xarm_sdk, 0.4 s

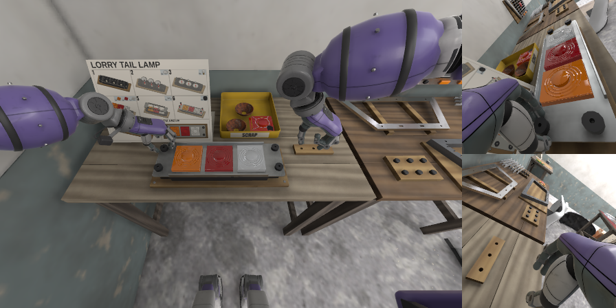R 415 -234 147, 0 0 -100, -20 -98 0, 36, tips 15 21 124, 24 72 125, 6 72 126, -10 41 66. L 468 238 57, 0 0 -100, -45 89 0, 32, tips 15 -23 124, 23 -71 125, 6 -71 126, -10 -40 66. Base. Head 0 54. Camera 109 0 515, 58 0 -81, 0 -100 0
right.set_servo_cartesian([415.3, -234.0, 146.6, -179.8, 0.0, -11.7])
right.set_gripper_position(319)
right.move_thumb(15.1, 21.0, 124.4)
right.move_index(23.7, 72.2, 125.1)
right.move_middle(5.8, 71.9, 125.5)
right.move_ring(-9.9, 40.6, 65.7)
left.set_servo_cartesian([467.8, 237.7, 56.9, 179.9, -0.2, -153.1])
left.set_gripper_position(287)
left.move_thumb(14.9, -23.2, 124.3)
left.move_index(23.4, -70.7, 125.4)
left.move_middle(6.0, -70.5, 125.5)
left.move_ring(-9.9, -40.0, 65.8)
base.move(0.0, 0.0, 0.0)
head.move(-0.1, 54.3)

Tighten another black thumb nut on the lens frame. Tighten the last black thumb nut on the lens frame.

right.set_servo_cartesian([419.9, -249.8, 152.8, -180.1, -0.1, 14.4])
right.set_gripper_position(323)
right.move_thumb(14.9, 20.5, 124.3)
right.move_index(23.4, 72.7, 125.8)
right.move_middle(5.8, 72.5, 125.5)
right.move_ring(-9.9, 40.7, 65.0)
left.set_servo_cartesian([468.0, 237.6, 57.6, 179.9, -0.1, -153.1])
left.set_gripper_position(285)
left.move_thumb(15.0, -23.2, 124.2)
left.move_index(22.9, -70.3, 125.4)
left.move_middle(6.0, -70.6, 125.6)
left.move_ring(-9.7, -40.2, 65.9)
base.move(0.1, -0.1, 0.0)
head.move(0.0, 54.2)
